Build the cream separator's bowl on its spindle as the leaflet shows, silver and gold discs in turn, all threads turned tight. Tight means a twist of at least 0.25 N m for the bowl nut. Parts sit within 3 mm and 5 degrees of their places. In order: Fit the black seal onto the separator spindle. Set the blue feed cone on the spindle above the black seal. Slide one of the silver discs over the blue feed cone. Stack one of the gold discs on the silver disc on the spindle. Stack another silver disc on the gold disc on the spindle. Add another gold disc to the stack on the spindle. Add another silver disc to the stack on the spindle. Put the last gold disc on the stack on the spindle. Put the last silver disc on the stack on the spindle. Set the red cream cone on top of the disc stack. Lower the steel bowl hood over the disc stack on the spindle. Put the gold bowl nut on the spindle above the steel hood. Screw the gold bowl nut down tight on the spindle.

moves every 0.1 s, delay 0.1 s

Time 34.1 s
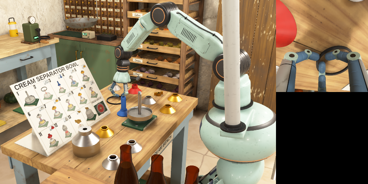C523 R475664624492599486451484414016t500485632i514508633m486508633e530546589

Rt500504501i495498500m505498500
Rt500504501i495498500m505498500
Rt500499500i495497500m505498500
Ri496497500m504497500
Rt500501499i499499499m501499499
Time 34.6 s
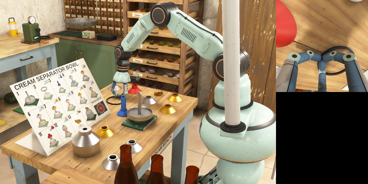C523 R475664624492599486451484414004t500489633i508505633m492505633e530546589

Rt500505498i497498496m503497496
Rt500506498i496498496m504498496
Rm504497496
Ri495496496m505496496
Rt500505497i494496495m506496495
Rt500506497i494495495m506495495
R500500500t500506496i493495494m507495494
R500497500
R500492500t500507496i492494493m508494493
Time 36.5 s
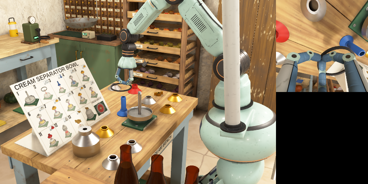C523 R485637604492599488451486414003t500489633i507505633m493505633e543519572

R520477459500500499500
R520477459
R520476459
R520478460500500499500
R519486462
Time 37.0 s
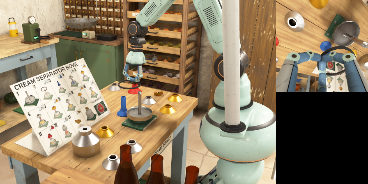C523 R496624582493599489450487414003t500489633i507505633m493505633e558505557

R516498467
R512516475
R508532483
R505542489500500499500
R504545492
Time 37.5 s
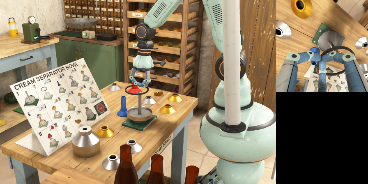C523 R504627566494599490450488414003t500489633i507505633m493505633e564502551

R503538494
R502527496
R501513498
hold
hold
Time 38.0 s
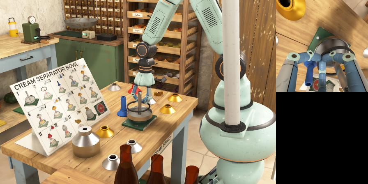C523 R506644563495599490450489414003t500489633i507505633m493505633e552508555

R503505502
R505511503
R504514503
R502514502t500506497i494496495m506495495
R501510501t500502499i498498498m502498498
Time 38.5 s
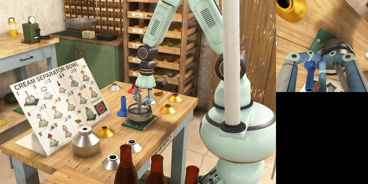C523 R507648564494599490450488414003t500489633i507505633m493505633e549510556

R501505500t500499500i501500500m499500500
R500502499t500496500i503502500m497502500
Rt500494500i505503500m495503500
R500500500t500490501i509505500m492504500
Rt500491500i507503500m493503500
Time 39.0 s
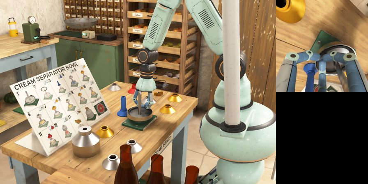C523 R507651564494599490450489414008t500486633i509506633m491507633e547511557

hold
Rt500501499
R500497500t500503500
R500494500
R501496502
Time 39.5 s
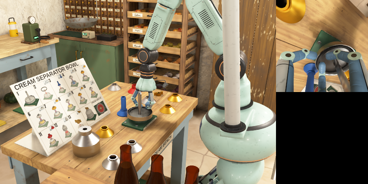C523 R507651564494599490450488414022t500479632i516509633m484509633e548511557

R502500504
R502506503
R501511501
R500511500
R500508500m499500501
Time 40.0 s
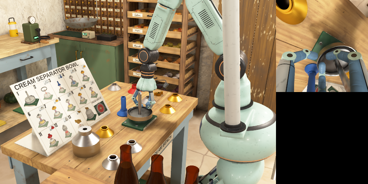C523 R508652566494599490450488414021t500481633i516509632m484509632e547511558

R500506500
Ri501501501
Rm498501502
hold
R500501500t500495500i506504502m493504503
R500493500501501500500t500493500i509506502m490505503
R500482500501502499500i510506502m489506503
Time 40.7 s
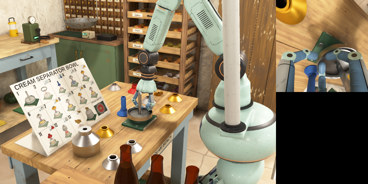C523 R508654566494599490450488414023t500480633i516509632m484509631e546512559

R500466500501504499500i504502500m495503500
R500453500502506498500i500500499m500500499
R500450500502506498500i498499499m503499499
R499453500502506498500
R492465502502505498500i499499500
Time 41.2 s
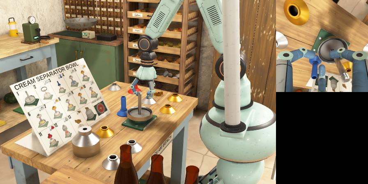C523 R508635566496600493443492418038t500473633i524514633m476514633e560503552

R484480505501504498500
R470497509501505499500
R460510513502505499500
R456521513502506498500
R458526513502506499500
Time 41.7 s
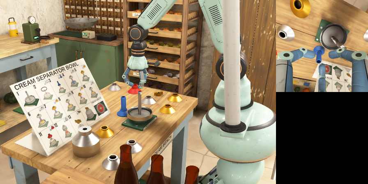C523 R496627569498600497435496424037t500473633i523513633m478513633e558504552

R466525510502505500500
R477520507502504500500
R488512503
hold
hold
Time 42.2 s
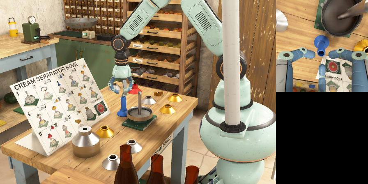C523 R481637574500600500429500429037t500473633i523513633m478513633e541515556

hold
hold
R501508501
R501516501
R501522500
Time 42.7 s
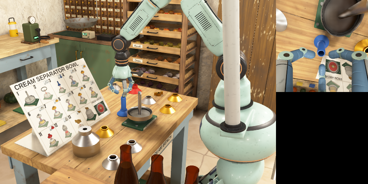C523 R481639574500600500429500429037t500473633i523513633m478513633e541515556

R501524500t500505500i496498500m504497500
R501521500
R500515500i496498500m504497500
R500508500t500503500i496497500m505497500
Rt500503500i496497500m505497500
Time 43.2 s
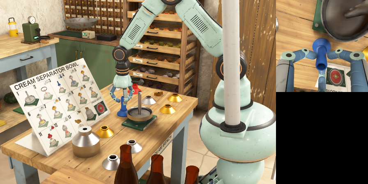C523 R481650574500600500429500429028t500478633i519511633m481511633e535520558

Rt500503500i496497500m505497500
R500500500t500501500i495498500m501500500
Rt500501498i497499498m503498497
Rt500505496i492496494m508495494
Rt500507496i491495493m511494493
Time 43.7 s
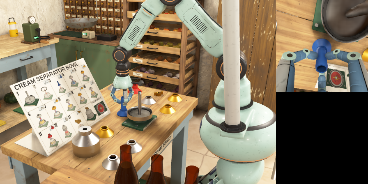C523 R481650574500600500429500429021t500480633i515509633m484509633e535521558

Rm510495494
R500499500
R500491500
R501482500
R503470497
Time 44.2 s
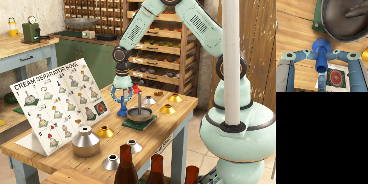C523 R481649574500600500429500429019t500481632i515508632m486508632e535520558

R506461494
R509455490
R512455488t500507496i491494494m510494494
R513455487t500508495i489493492m511494492
R513457487i488493491m513493491
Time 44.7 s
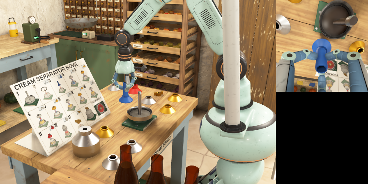C523 R485628570499600500429500429019t500481632i515508632m486508632e549509553

R514458485t500509495
R516462483
R520474479m512493491
R524486477
R521497479
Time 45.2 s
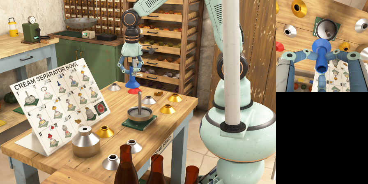C523 R494608561499600500429500429019t500481632i515508632m486508632e567500546

R516502483
R508503491t500507496i490494493m510494493
Rt500505497i492495495m508495495
R500500500
hold
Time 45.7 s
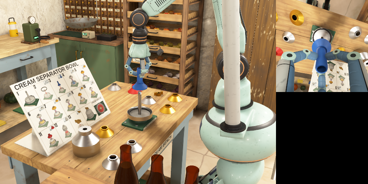C523 R501608554500600500429500429019t500481632i515508632m486508632e574498544

R500501500
R500509500
R499518499
R499523499
R500526500
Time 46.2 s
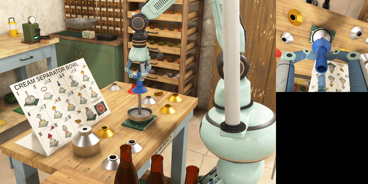C523 R501613554500600500429500429019t500481632i515508632m486508632e572499544

R501528500
R500531500t500506497i492494494m509495494
R500538500t500507496i490493493m510494493
R500540500t500508496i489493492m512493492
R500534500t500509495i488492491
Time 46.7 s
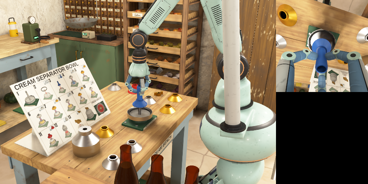C523 R501631554500600500429500429019t500481632i515508632m486508632e560503546

R500525500t500507497i491494494m509495494
R500515500t500502499i497498498m503498498
R500507500t500499500i501501500m499500500
Rt500497500i503502500m497502500
Rt500495500i504502500m496503500
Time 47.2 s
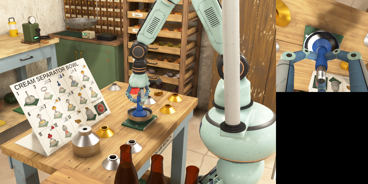C523 R501641554500600500429500429022t500479632i516509632m485508632e551507548

Rt500493500i507504500m492505500
Rt500496500i505503500m494504500
Rt500499500
hold
hold
R500489500t500498500i502502500m498501500
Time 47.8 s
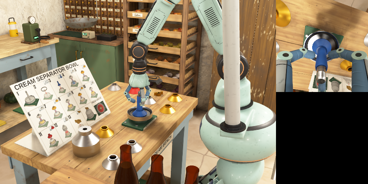C523 R501641554500600500429500429036t500474632i523512632m477513632e551507548

R500477500500499500500
R501467499500498500500
R500465497500497500500
R498476488500497500500
R495490477
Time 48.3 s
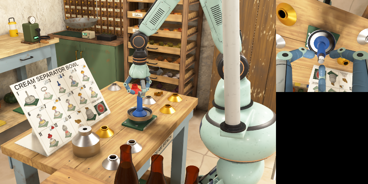C523 R501628554499600500431500427040t500472632i524514632m476514632e561502546

R493504463500498499500
R492513453500496499500
R492517449500496500500
R491518447499496501500
R491518447499496501500
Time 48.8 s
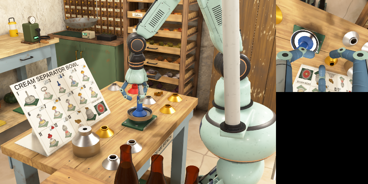C523 R498630533500600501435501424040t500472632i525514632m476514632e556504541

R491519449499497500500
R492524451499497500500
R493528456499496500500
R495526466499497500500
R496520477499498500500
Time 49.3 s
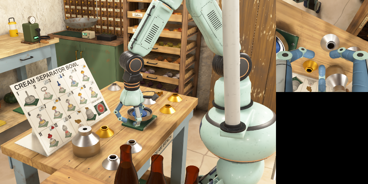C523 R494642506500600501441501419040t500472632i525514632m476514632e543511528

R498511489
hold
R500500500
hold
R500501500
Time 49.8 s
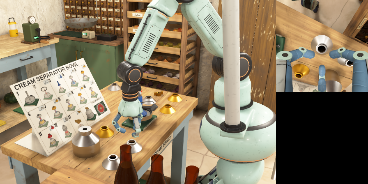C523 R493647500500600500442500418040t500472632i525514632m476514632e538515524

R500508500
R501515500
R502521500500500501500
R502524500t500506500i496498500m504498500
R501520500
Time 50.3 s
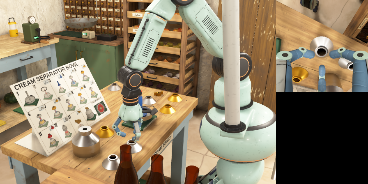C523 R493653500500600500442500418040t500472632i525514632m476514632e535518523

R500514500m504498500
R500507500t500503500i496498500m504497500
R500502500t500497501i496498501m504498501
Rm499500501
Rt500500499i498499499m502499499
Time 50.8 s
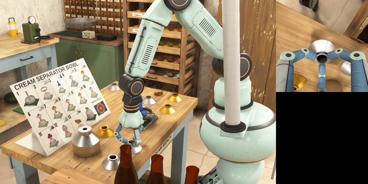C523 R493659500499600500442500419030t500476632i519511632m480511632e531521522

Rt500503499i497498498m504498498
R500499501
R500494501
R500486501500501500500
R501479504i496499498
R502471513500502500500t500504498i494498497m505497497
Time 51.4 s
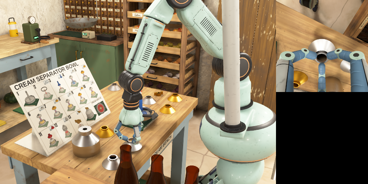C523 R493655500499600500441500419028t500478632i519510632m481510632e533520522

R503465522500503500500i493497497m506497497
R505463529500503499500t500505498m507496497
R506463534500503499500t500506497i492496496m508496496
R505465535500503500500m509496495
R505466535501504500500t500506496i491495495m510495494
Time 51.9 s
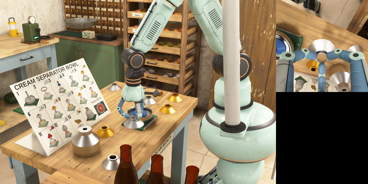C523 R495636514499600499437499422027t500478632i519510632m481510632e547508532

R506464536501504499500t500507496i490495494
R506465536501503499500i489494494m511494493
R506470539501503500500
R506477543500503500500t500508495i488493492m513493492
R507487546500503499500
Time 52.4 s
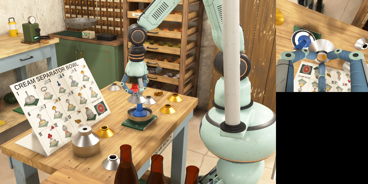C523 R498619535499600500433499426027t500478632i519510632m481511632e564501541

R506495544501503499500
R505500537501503500500
R504501526501502500500
R503501513
hold
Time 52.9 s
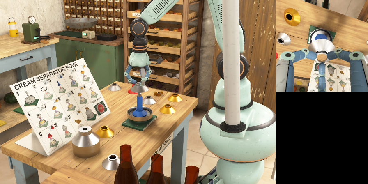C523 R501617554500600499429499429027t500478632i519510632m481511632e569499545

hold
R499500500
R499502500
R499509500
R499517500
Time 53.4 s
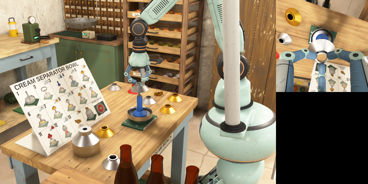C523 R501617554500600500429500429027t500478632i519510632m481511632e568500545

R499526500
R500531500
R500530500
R500527500
R500529500
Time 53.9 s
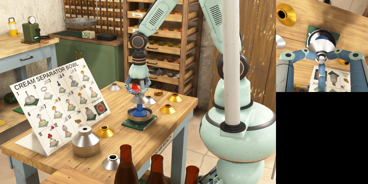C523 R501632554500600500429500429027t500478632i519510632m481511632e559503547

R500532500
R500529500
R500523500t500507496i490495494m510495494
R500513500t500502499i496498498m504498498
R500506500t500499500i501501500m499501500
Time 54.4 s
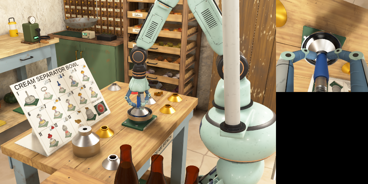C523 R501646554500600500429500429027t500478632i519510632m481511633e547509549

Rt500497500i503502500m497502500
Rt500494500i505503500m495503500
Rt500494500i505503500m494503500
hold
Rm498501500
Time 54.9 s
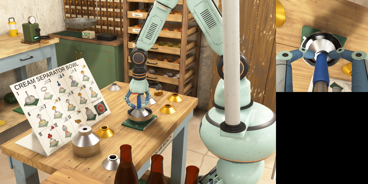C523 R501647554500600500429500429038t500472632i523513632m477513633e546510549

R500495500
R500485500
R500473500
R501461500
R502456501
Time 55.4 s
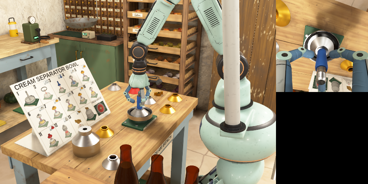C523 R501639554500600500429500429041t500471632i524514632m475514633e551507548

R504464503
R509479508
R517498515
R526513522
R533522527
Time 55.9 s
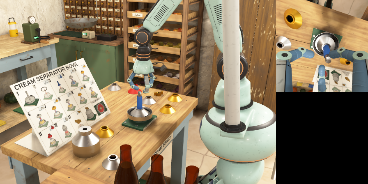C523 R507627559500600500429500429041t500471632i524514632m475514633e565501547

R537525530
R537525530
R537525530
R537525530
R533523527
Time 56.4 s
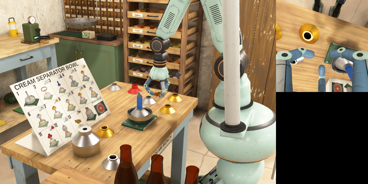C523 R526641575499600499429499429041t500471632i524514632m475514633e564502553

R526518521
R517511513
R508505505
hold
hold
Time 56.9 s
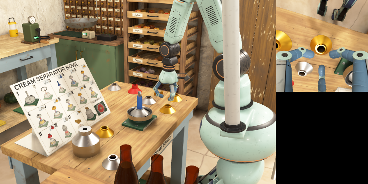C523 R536648583500600500429500429041t500471632i524514632m475514633e562505560

R500507501
R501515502
R501521501
R501524500t500506500i496498500m504498500
R500521500
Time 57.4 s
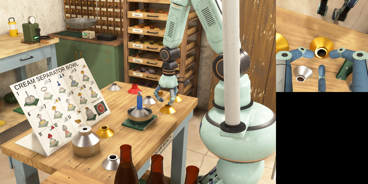C523 R536655583500600500429500429041t500471632i524514632m475514633e557508564

R500514500i496498500m504498500
R500507500t500503500i496498500m504498500
Rt500499500i499499500m501500500
Rt500501499i496498499m505497498
hold
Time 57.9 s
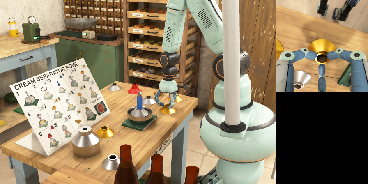C523 R536659583500600500429500429031t500477632i520511632m479512632e552512569

hold
R501498500
R501493500
R499485499t500502500i496498499m504498499
R495477496t500503499i496498498m504498498
R488468490t500504499i495497498m505497498
